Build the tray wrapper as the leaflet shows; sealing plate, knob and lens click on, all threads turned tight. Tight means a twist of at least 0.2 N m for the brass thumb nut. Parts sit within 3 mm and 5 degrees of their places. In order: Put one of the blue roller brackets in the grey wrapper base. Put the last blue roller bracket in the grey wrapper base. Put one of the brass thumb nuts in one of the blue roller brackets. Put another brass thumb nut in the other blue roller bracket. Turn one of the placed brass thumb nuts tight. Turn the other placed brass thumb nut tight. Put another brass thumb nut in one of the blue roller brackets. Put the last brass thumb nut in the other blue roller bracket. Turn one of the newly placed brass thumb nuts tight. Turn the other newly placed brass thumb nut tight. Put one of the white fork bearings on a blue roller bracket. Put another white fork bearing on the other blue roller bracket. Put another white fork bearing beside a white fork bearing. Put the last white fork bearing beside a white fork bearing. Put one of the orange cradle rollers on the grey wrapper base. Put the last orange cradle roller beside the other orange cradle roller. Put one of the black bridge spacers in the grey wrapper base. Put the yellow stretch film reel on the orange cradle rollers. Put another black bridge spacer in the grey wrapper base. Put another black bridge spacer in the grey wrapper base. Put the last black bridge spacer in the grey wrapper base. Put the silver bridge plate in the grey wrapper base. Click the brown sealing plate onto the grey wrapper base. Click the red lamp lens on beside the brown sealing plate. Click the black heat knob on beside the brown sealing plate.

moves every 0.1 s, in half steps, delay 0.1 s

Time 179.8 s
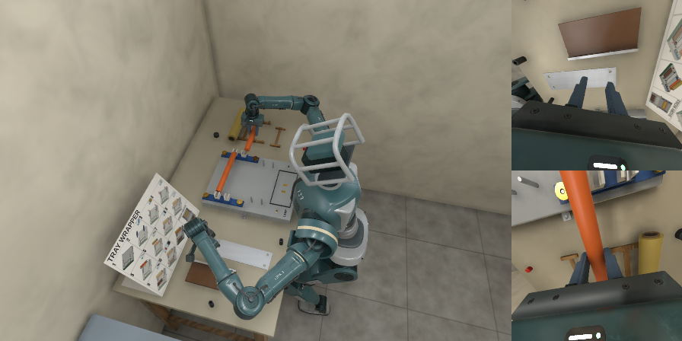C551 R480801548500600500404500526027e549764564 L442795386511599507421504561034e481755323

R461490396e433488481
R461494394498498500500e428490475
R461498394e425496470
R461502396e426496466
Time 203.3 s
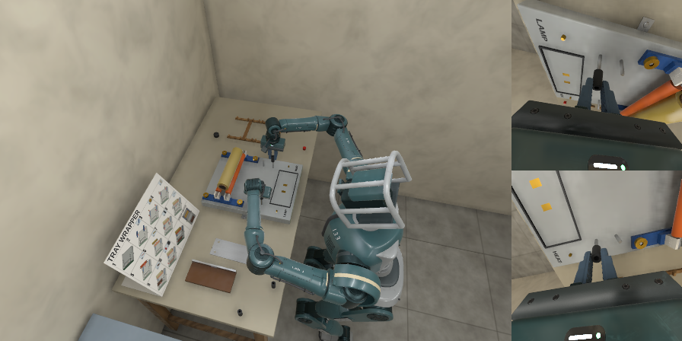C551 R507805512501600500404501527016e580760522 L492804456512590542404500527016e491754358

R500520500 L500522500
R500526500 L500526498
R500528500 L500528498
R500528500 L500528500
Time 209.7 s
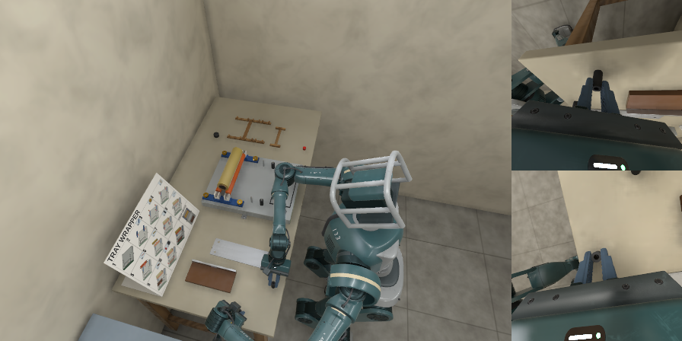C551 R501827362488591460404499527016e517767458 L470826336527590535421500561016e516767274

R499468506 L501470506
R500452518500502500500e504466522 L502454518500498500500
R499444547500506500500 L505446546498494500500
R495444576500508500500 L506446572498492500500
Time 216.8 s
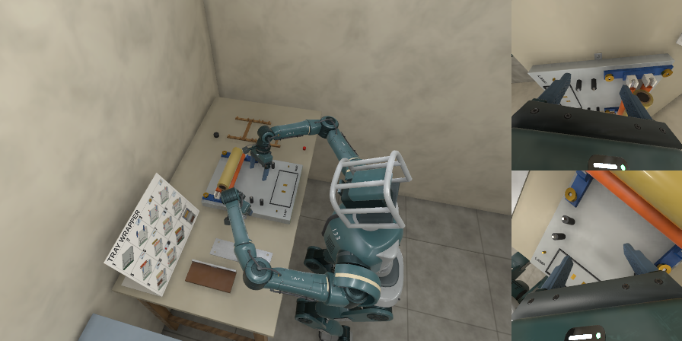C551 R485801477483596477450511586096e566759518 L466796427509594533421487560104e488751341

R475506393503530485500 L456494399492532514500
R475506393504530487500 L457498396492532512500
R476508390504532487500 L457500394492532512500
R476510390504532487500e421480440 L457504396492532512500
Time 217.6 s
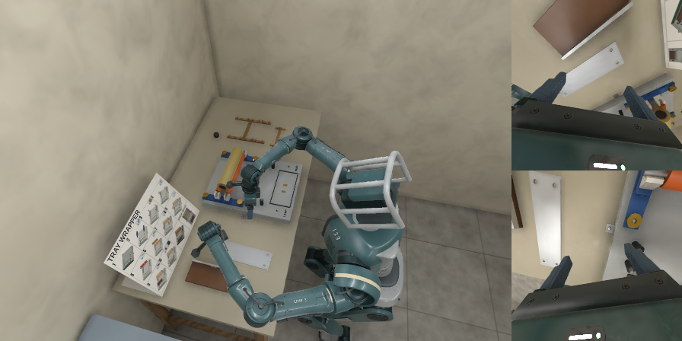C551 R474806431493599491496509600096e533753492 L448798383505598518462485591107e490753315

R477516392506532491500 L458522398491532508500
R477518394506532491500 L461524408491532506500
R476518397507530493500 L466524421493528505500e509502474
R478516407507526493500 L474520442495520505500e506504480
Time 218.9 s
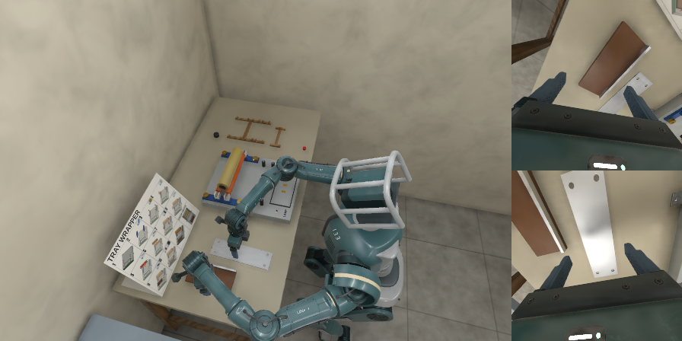C551 R467811399500600500529500596096e518754455 L438804361503599511487490599107e493755306

hold
R498522500502500500500 L499500504500504500500
R496546501 L500502508498508502500
R496568501502500500500 L498504519496516503500
R496574503 L495508525493524505500
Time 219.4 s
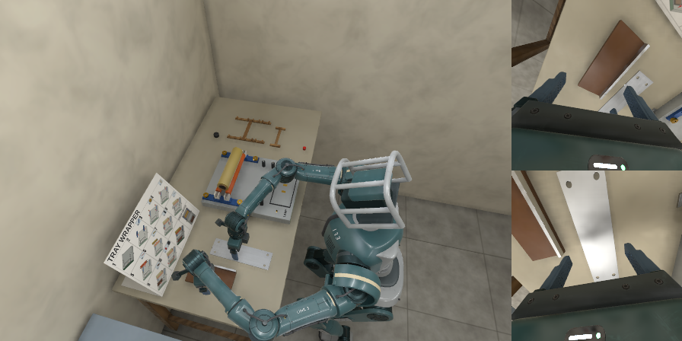C551 R467820399500600501529499596096e517758454 L438804363503600510493491599107e492755307

R498570502 L494514532491532506500
R500556502 L496518533491534504500
R500538500 L496516531493532504500
R500524500500502500500 L497512525494526503500
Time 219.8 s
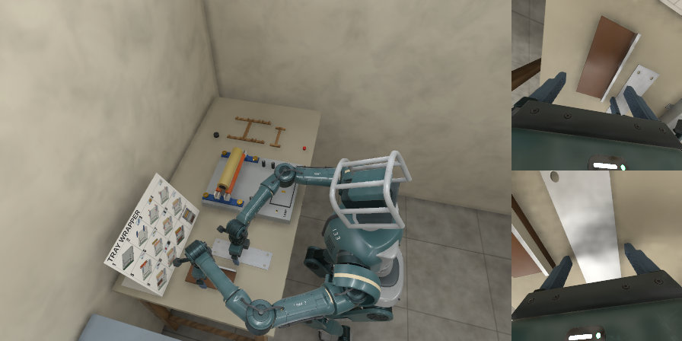C551 R467832399500600501529499596096e516764453 L437808371501600502520497598107e490756315

R500512500 L497506517496518503500
L498504509496510501500
R502512500 L497502505
hold
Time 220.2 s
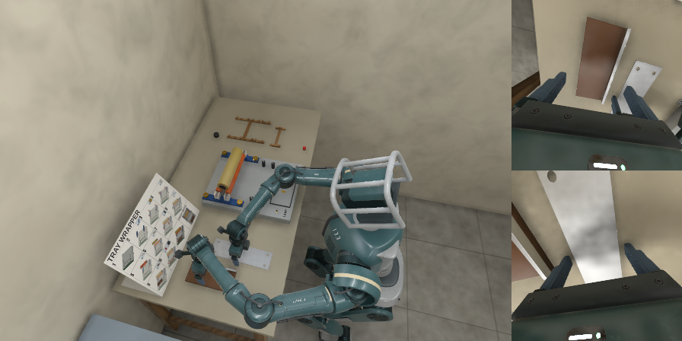C551 R466832399500600502529498596096e516765453 L437808372500600500526500597107e489756318

hold
R502512500500500498480
hold
hold
hold
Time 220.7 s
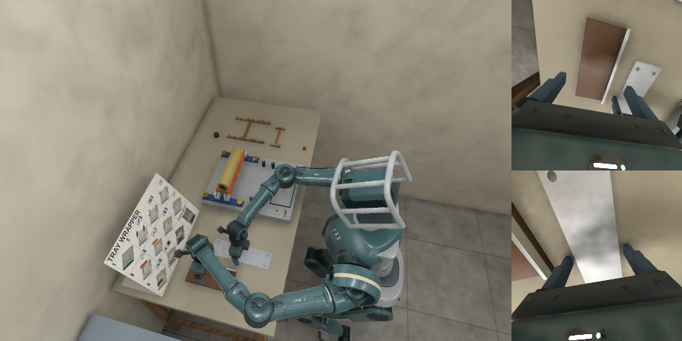C551 R466832399500600502529498596080e516765453 L437808372500600500526500597107e489756318

hold
hold
R502512502500500498496
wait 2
L500502500
R502510502
R502506502
R502500502
R502494502
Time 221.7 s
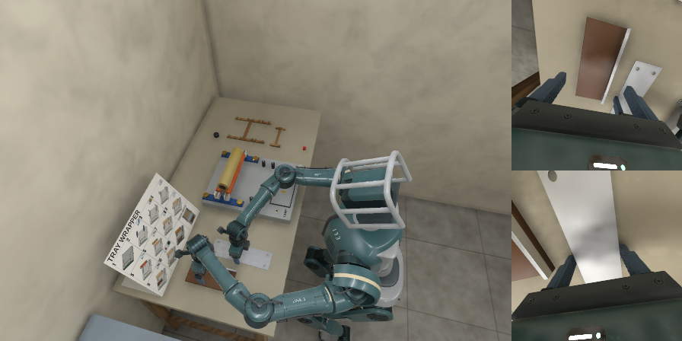C551 R466832399500600502529498596080e516765453 L437808372500600500526500597107e489756318

R502488502
R500472502500504500500
R502456508500508500500
R506444521500518500500
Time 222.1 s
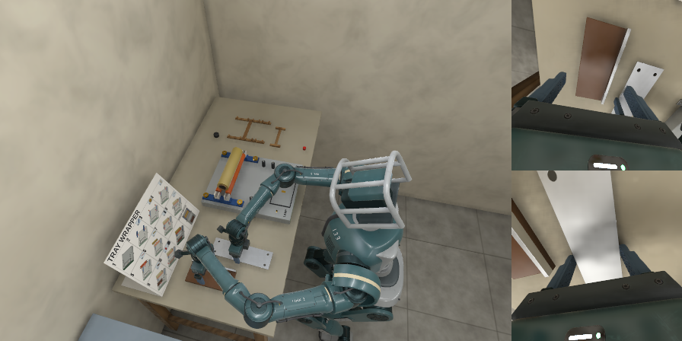C551 R467828400500600502531498595080e517762454 L437808372500600500526500597107e489756318

R511440537500526500500 L500500500
R514438552500532500500
R516438562500536500500
R519442568500538500500
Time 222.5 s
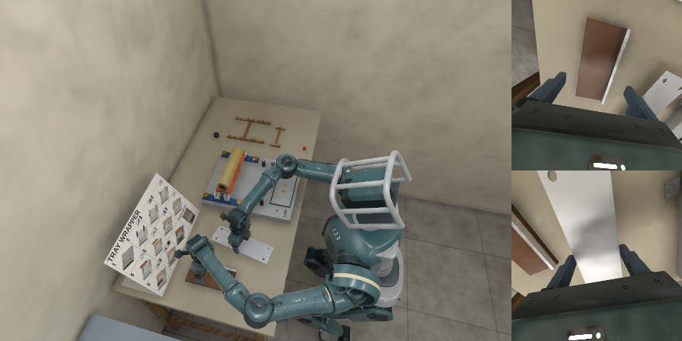C551 R470814410500600501553499585080e520754465 L437808372500600500526500597107e489756318

R522444569500538500500
R522448573500538500500
R523452575500538500500
R523456577500538500500
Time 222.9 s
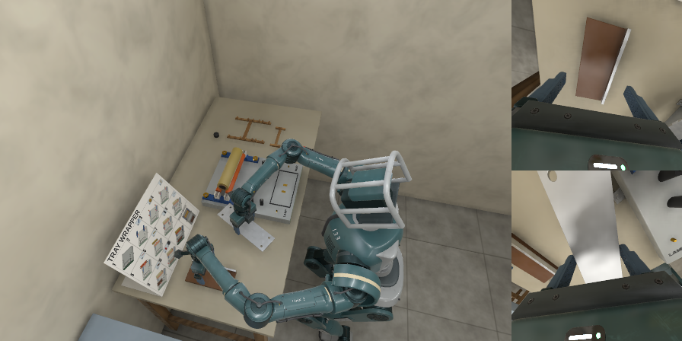C551 R474804424500600501572500569080e527747480 L437808372500600500526500597107e489756318

R523460577500536498500
R522464581500536498500
R522468583500538500500e550478555
R524474583500538500500
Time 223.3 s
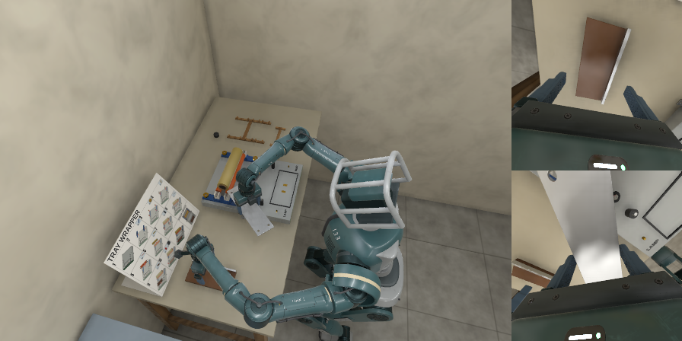C551 R479796441500600500589500546080e536743492 L437808372500600500526500597107e489756318

R525480585500538500500
R525488587500536500500
R525494587500538500500
R525506585500538498500
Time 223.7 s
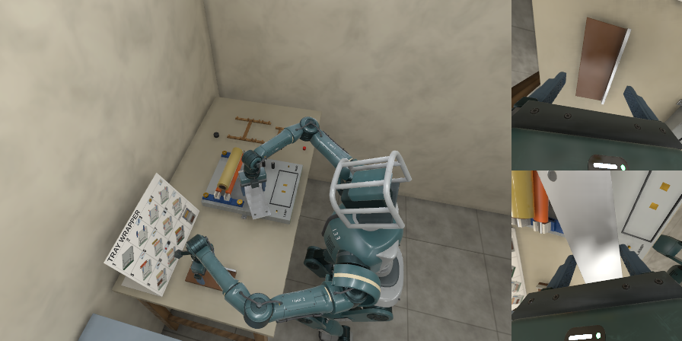C551 R485793461499600500599501516080e547743503 L437808372500600500526500597107e489756318

R525516585500538498500
R524530583500538500500
R523540575500536500500
R518542560500532500500
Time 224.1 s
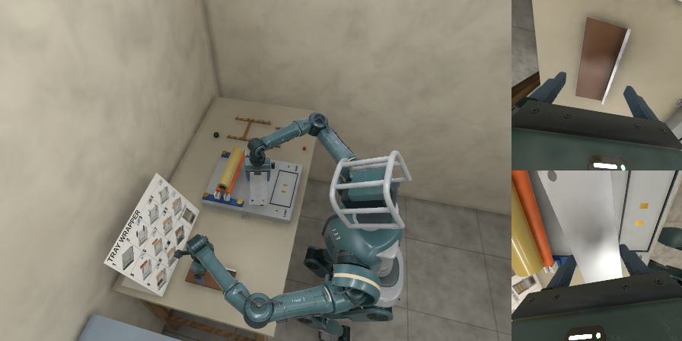C551 R490797477500600500600500491080e558747512 L437808372500600500526500597107e489756318

R511538545500526500500
R507528527500516500500
R505516515500510500500
R501504506
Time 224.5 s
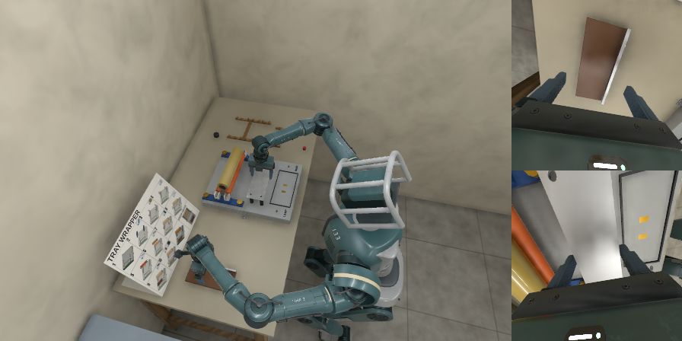C551 R492805485500600499597500475080e562751515 L437808372500600500526500597107e489756318

hold
hold
hold
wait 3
R502510502502500498500
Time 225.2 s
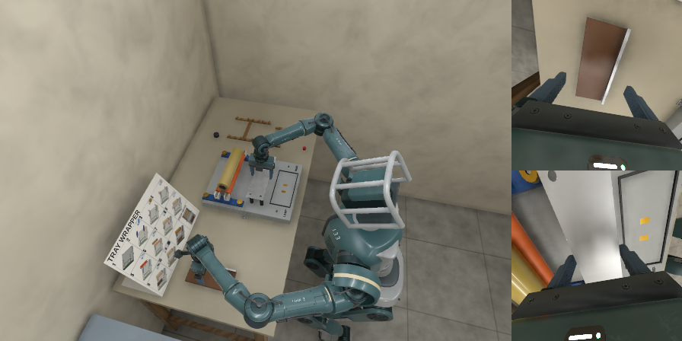C551 R492805486500600500596500473080e562751515 L437808372500600500526500597107e489756318

R505520503
R505522503502500498500
R504518501
R502516500
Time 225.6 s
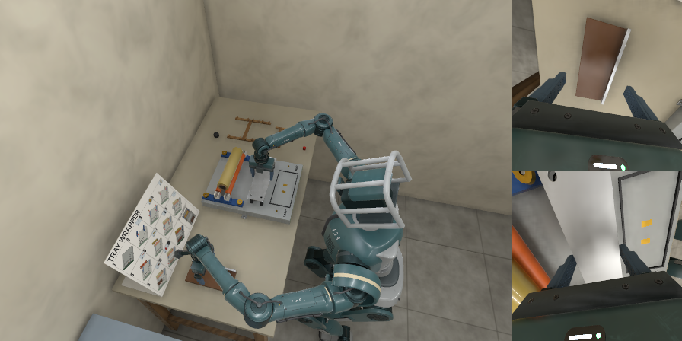C551 R493810486501600501596499473080e562752515 L437808372500600500526500597107e489756318

R500516500
R500514500
R500510500
R500504500e498496498
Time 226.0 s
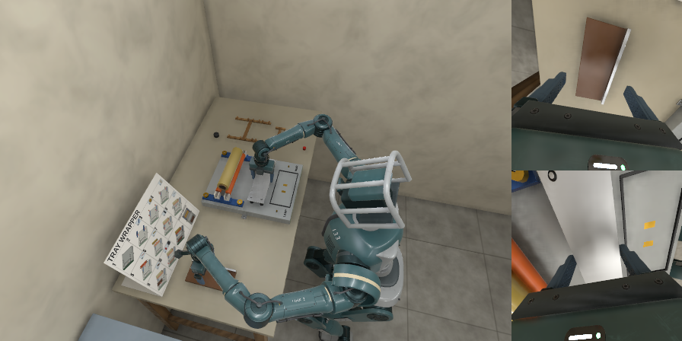C551 R493813486501600501596499474080e561753515 L437808372500600500526500597107e489756318

Re500492498
hold
hold
R500500500500500500510 L500520500
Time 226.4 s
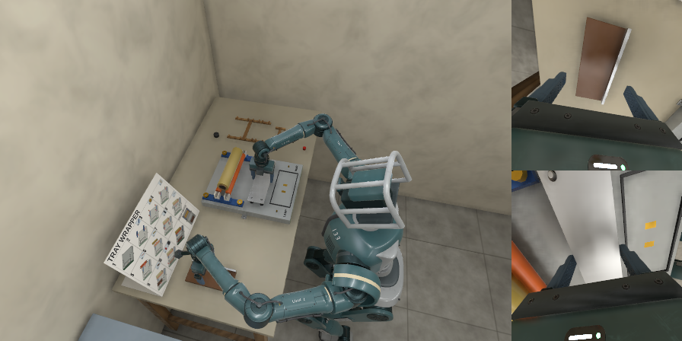C551 R493813486501600501596499473080e562752515 L437808372500600500526500597107e489756318

R500500500500500500509 L500544502500502500500
R500500500 L500570502
L500580500
R500496500 L500572498
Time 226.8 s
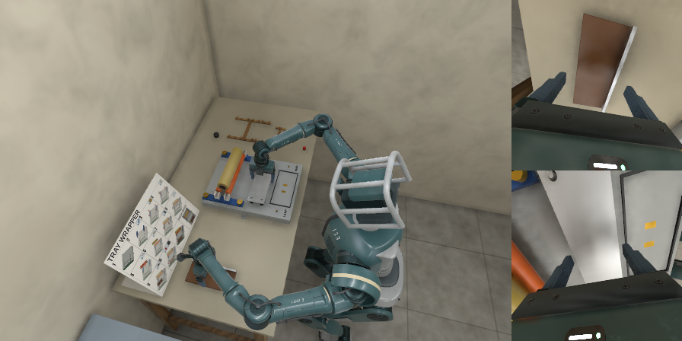C551 R493813486501600501596499473090e562752515 L437821373500600500527500596107e488762318

R500490500500500500460 L500556500500500502474
R500476500500498500460 L500534500
R498464500500496500466 L500516500
R487460498503490506500 L500504500
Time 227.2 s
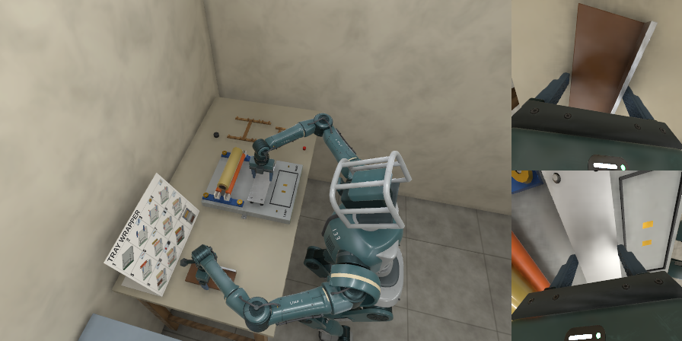C551 R493807486501600501597500476059e562751515 L437829373500600500527500596090e488766318

R477460498504482509500
R463458497505474513500
R455454497505472515500
R448452496507470515500
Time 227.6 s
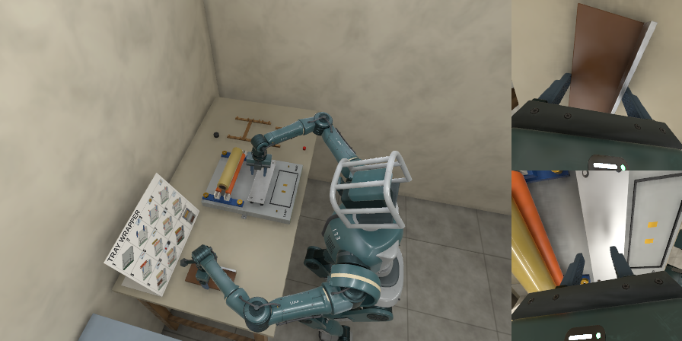C551 R486799486492600503599509492048e559748513 L437829373500600500527500596090e488766318

R444454495509470515500
R442456495509470517500 L500496500
R442458495509470517500 L502490500500498500500
R442460495511470516500 L506472499500494500500
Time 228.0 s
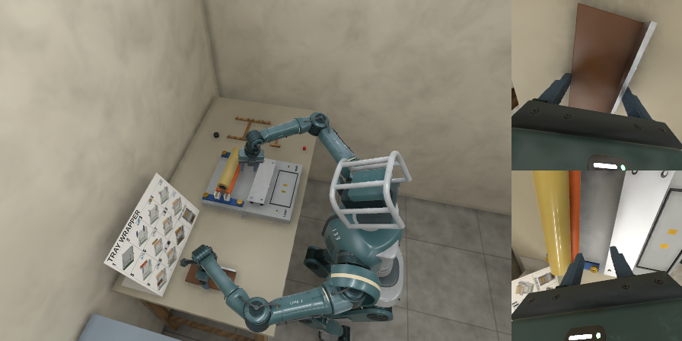C551 R472789485478597507596520518048e554745509 L437829372500600500526500597090e488766318

R440462494513470516500 L512454500500488500500
R438464494513470516500 L526442499500478500500e506466480
R436470494513472516500 L542438498500470500500e510464469
R440478495513474514500 L552434496500464500500e515462462
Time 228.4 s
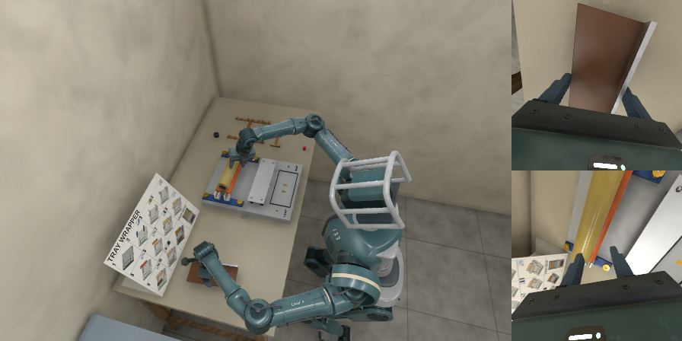C551 R460782484467594510589527538048e548742503 L442819372499600500511500599090e490760313

R448484494513478512500 L558434495500462500500
R461492498510484508500 L564436494500462500500
R475498499505490505500 L566438493502460498500
R490500500503496504500 L570442492502460498500
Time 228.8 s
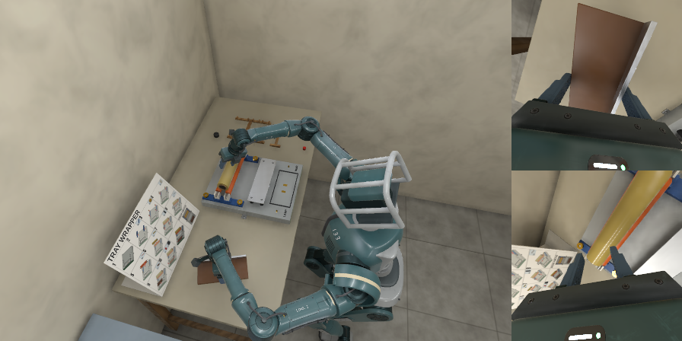C551 R451780483461591512581528551048e543742500 L456806371499600500482500598090e493753305

R498500498 L572448494500462500500
L572458494500464500500
L566470495500468500500
R500500502 L550484494500476498500
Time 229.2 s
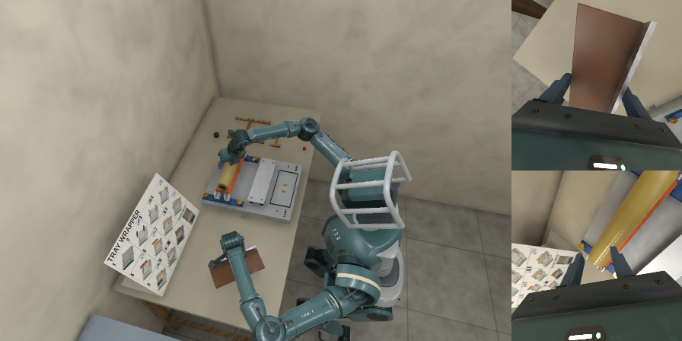C551 R451780483460591512581529551048e543742499 L472797369499600499455500589090e497749299

L532492498500486498500
L514496499502492500500
hold
L500498500500500500500
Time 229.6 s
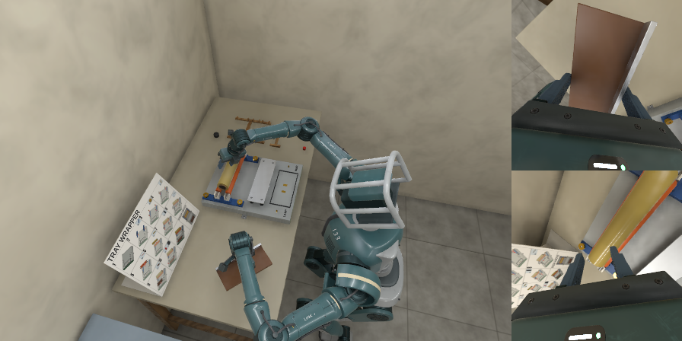C551 R451780483460591512581529551048e543742500 L475796369500600500450500587090e498749297

hold
hold
B501498500
B501495500
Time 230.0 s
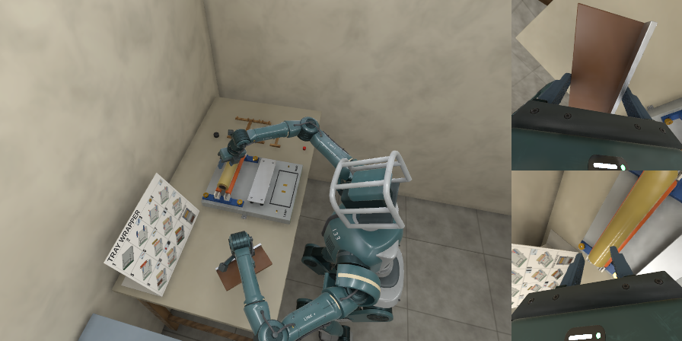C551 R451780483460591512581529551048e543742500 L475797369500600500450500587090e498749298

B501492500
B501489500
B502486500
B502482500
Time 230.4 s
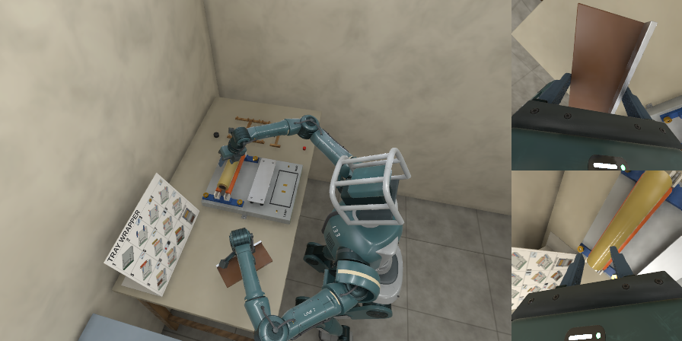C551 R451780487460591512581529551048e544742504 L475797373500600500450500587090e499749302

B502479500
B503477500
B503475499
L500498500 B503472499
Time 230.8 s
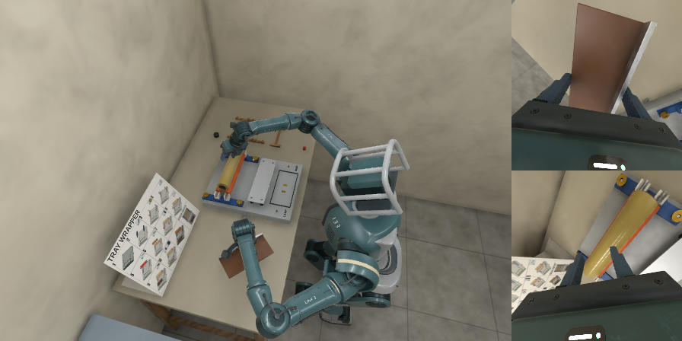C551 R453780497460591512581529551048e545742514 L477797383500600500450500587090e500749312

B504469500
B504467500
B504466500
B504464500
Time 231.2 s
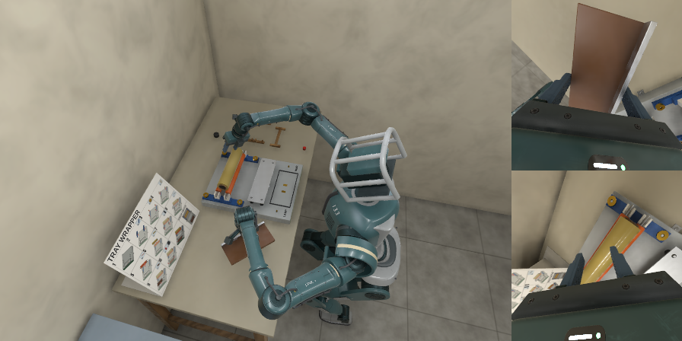C551 R455780513460591512581529551048e547742528 L479797399500600500451500587090e502749326

B505463500
B505461499
B505461499
B505461500
